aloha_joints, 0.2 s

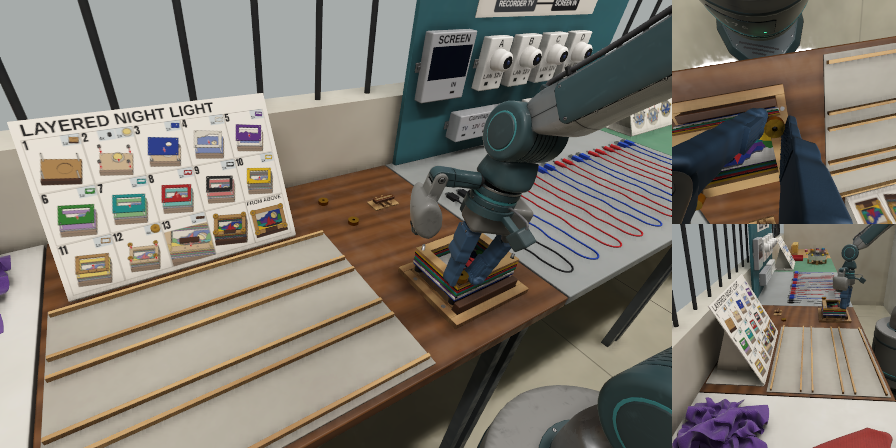R joints -11 -5 140 11 44 12, 327 88 83, 1 13 -99, 16 98 14, 22. Torso joints 30. Base. Camera -65 399 503, 78 -21 -59, -22 -97 5
[-0.185, -0.091, 2.438, 0.189, 0.764, 0.207, 0.25, 0.030, 0.000, 0.000, 0.000]

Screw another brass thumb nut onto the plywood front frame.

[-0.212, -0.119, 2.467, 0.137, 0.692, 0.782, 0.00, 0.030, 0.000, 0.000, 0.000]
